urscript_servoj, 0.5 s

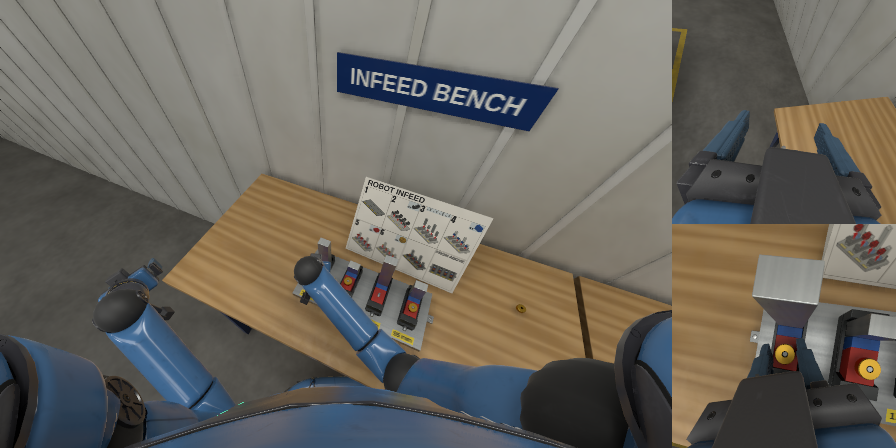R joints -42 10 93 -22 -83 47, 500 48 87, 49 -5 -87, -11 -99 0, 35. L joints 43 -10 138 0 -75 4, 393 507 265, 59 55 -60, 71 -70 5, 94. Torso joints 783. Base. Camera 105 -2 851, 61 -2 -80, -3 -100 0
servoj([-0.7250, 0.1691, 1.6309, -0.3755, -1.4456, 0.8210]) # right
rq_move(159) # right
servoj([0.7510, -0.1694, 2.4010, -0.0010, -1.3019, 0.0655]) # left
rq_move(0) # left
set_torso([0.783])
set_base([0.000, 0.000, 0.0000])

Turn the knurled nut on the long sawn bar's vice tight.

servoj([-0.5073, 0.0899, 1.7270, 0.1220, -1.3056, -0.2340]) # right
rq_move(254) # right
set_base([0.000, 0.000, 0.0001])
